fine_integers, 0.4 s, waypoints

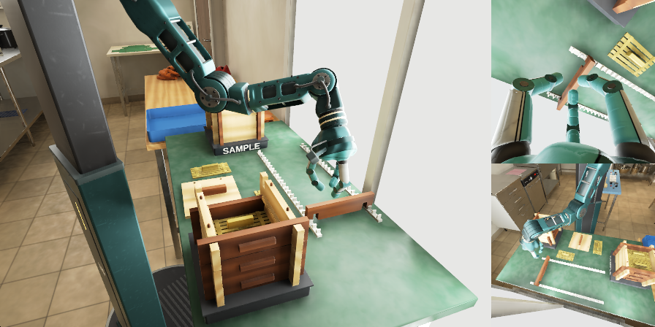R 292 -464 143, 2 -1 -100, 45 89 0, 25, tips 0 -27 152, 15 9 153, -15 9 152. Base. Camera -263 -769 562, 58 64 -50, 73 -68 -2
29238,-46370,14253,7162,30350,-87,2532,0,-2748,15221,1528,882,15269,-1538,888,15226,0,0,0

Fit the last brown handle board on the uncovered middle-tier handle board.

37354,-45483,8544,6822,29497,-411,2519,0,-2770,15290,1514,890,15272,-1522,894,15230,-17,7,0
